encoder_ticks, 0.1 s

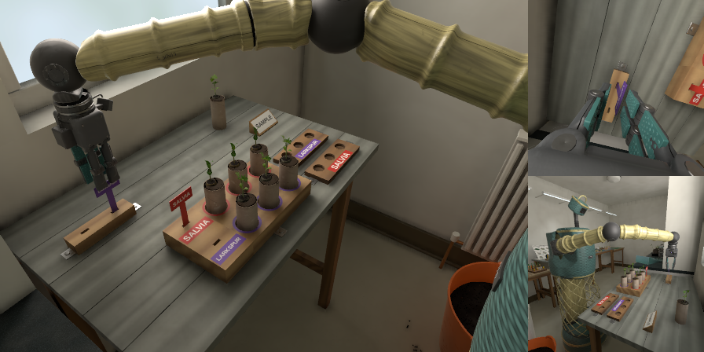R joints 103 -1 72 55 111 83 -41, 895 183 983, 0 0 -100, -100 -7 0, 28. Torso joints 613. Camera 258 434 1451, 49 -61 -62, -78 -62 0
3218,2035,2862,2676,3315,2988,1581,28,613

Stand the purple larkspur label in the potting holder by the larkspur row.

3208,2032,2858,2672,3310,2980,1580,28,613
